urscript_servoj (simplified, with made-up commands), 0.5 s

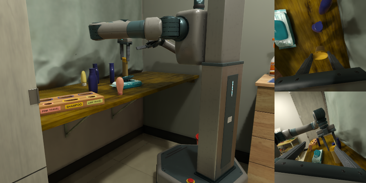R joints 53 34 -38 99 -54 66 -28, 577 -24 1038, -18 98 -12, 90 11 -43, 128. L joints 89 34 -78 105 -94 93 -19, 624 127 929, 14 -9 -99, 99 2 14, 63. Torso joints 602. Base. Camera -685 1087 1025, 75 -62 -22, -64 -77 -1
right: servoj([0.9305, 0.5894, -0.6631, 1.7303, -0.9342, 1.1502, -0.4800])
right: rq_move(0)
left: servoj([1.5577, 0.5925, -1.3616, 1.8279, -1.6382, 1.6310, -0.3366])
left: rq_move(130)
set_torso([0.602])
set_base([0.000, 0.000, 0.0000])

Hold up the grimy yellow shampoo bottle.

right: servoj([0.9334, 0.5894, -0.6632, 1.7306, -0.9341, 1.1501, -0.4769])
left: servoj([1.6070, 0.7408, -1.3116, 2.0020, -1.6466, 1.5418, -1.2064])
left: rq_move(152)
set_torso([0.600])
